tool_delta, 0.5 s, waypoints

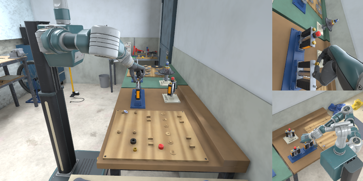R 21 321 906, 29 94 -19, 55 0 83, 2, tips 18 34 106, 19 57 108, 7 45 63, -10 43 56, -22 42 51. Base. Camera 440, 0 38 92, 100 -1 0

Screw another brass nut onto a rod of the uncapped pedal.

R503500509500500500498t500507497i501492495m500499500r500500500l500500500 B500500500
